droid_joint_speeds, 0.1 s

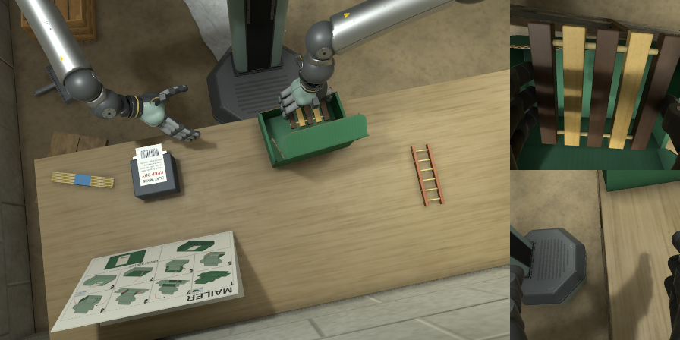R joints 87 92 -104 115 -53 38 119, 372 -304 975, -1 76 -65, 100 1 0, 126, tips 0 -75 145, 23 74 147, 0 74 147, -23 74 147. L joints 116 13 -116 117 -62 15 106, 417 29 996, -1 1 -100, -7 100 1, 107, tips 0 67 144, 23 -57 146, 0 -58 146, -23 -58 147. Torso joints 771. Base. Camera 777 -185 2009, -19 4 -98, 19 98 0

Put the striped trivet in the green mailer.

[0.00, -0.01, 0.00, 0.00, 0.00, 0.00, 0.00, 0.00, 0.000, 0.000, 0.000, 0.000, 0.000, 0.000, 0.000, 0.000, 0.000, 0.000, 0.000, 0.000, -0.13, -0.03, -0.13, -0.24, 0.04, -0.06, -0.23, 0.27, 0.000, 0.000, 0.000, 0.000, 0.000, 0.000, 0.000, 0.000, 0.000, 0.000, 0.000, 0.000, 0.000, 0.000, 0.000, 0.00]
